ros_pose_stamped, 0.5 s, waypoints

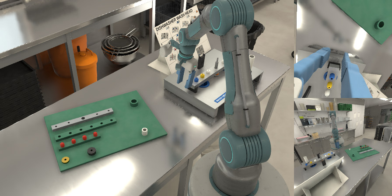R 576 -89 167, 9 3 -100, 94 33 9, 37. Base. Camera -420 552 1041, 70 -32 -64, -42 -91 1
pose: {position: {x: 0.5755, y: -0.0892, z: 0.1675}, orientation: {x: 0.577, y: 0.815, z: 0.036, w: 0.027}}
gripper: {position: 0.0369}
base: {forward: 0.0000, left: 0.0000, turn_left: 0.000}

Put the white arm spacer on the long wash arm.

pose: {position: {x: 0.5072, y: 0.0868, z: 0.1024}, orientation: {x: 0.577, y: 0.817, z: 0.014, w: 0.009}}
base: {forward: 0.0000, left: 0.0001, turn_left: 0.000}
